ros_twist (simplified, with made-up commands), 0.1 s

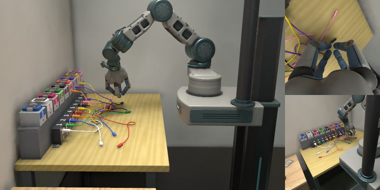R 455 -214 76, -6 -46 -89, -100 -1 7, 16, tips 0 -18 158, 17 0 157, 0 17 157, -17 0 157. Base. Camera 267 1257 479, 5 -96 -27, -100 -5 0

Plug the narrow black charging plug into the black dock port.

twist: {linear: {x: -0.013, y: -0.039, z: -0.019}, angular: {x: -0.16, y: 0.08, z: 0.04}}
gripper: {position: 0.016}
thumb: {thumb_x: 0.000, thumb_y: 0.000, thumb_z: 0.000}
index: {index_x: 0.000, index_y: 0.000, index_z: 0.000}
middle: {middle_x: 0.000, middle_y: 0.000, middle_z: 0.000}
ring: {ring_x: 0.000, ring_y: 0.000, ring_z: 0.000}
cmd_vel: {linear: {x: 0.000, y: 0.000}, angular: {z: 0.00}}
